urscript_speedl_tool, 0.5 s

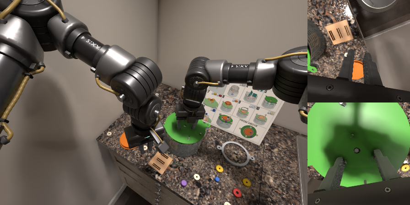R 146 536 406, 0 100 0, 100 0 3, 57. L -27 462 254, 0 100 0, -93 0 -37, 18. Base. Camera 674, 0 69 72, 100 0 0

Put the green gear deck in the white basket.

speedl(in_tool([0.000, 0.000, 0.025, 0.00, 0.00, 0.00]), a=5) # right
rq_move(146) # right
speedl(in_tool([0.000, 0.000, 0.000, 0.00, 0.00, 0.00]), a=5) # left
rq_move(214) # left
set_base([0.000, 0.000, 0.000])
